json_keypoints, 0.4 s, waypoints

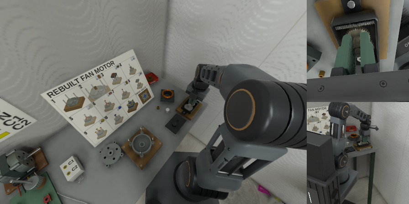R 417 -37 63, 1 0 -100, -64 -77 -1, 11. Base. Camera 15 169 551, 62 2 -79, 4 -100 0
{"arm": {"points": [416.6, -37.1, 183.4, 427.3, -25.2, 63.5, 407.6, -48.8, 63.3]}, "base": [0.0, 0.0, 0.000]}

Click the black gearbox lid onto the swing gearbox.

{"arm": {"points": [416.6, -37.3, 183.6, 432.8, -18.7, 63.8, 402.2, -55.4, 63.5]}, "base": [0.2, 0.0, 0.000]}
